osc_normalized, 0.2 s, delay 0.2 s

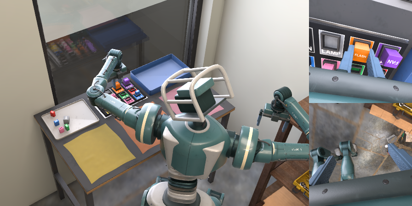R 328 -321 153, 0 0 -100, -1 -100 0, 110. L 466 537 49, 0 0 -100, 81 -59 0, 27. Base. Camera -1021 -112 1493, 69 19 -70, 30 -95 3

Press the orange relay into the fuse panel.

[0.000, 0.000, 0.000, 0.000, 0.000, 0.000, -1.00, 0.000, 0.000, 0.003, 0.000, 0.000, 0.000, 0.28, 0.000, 0.000, 0.000]
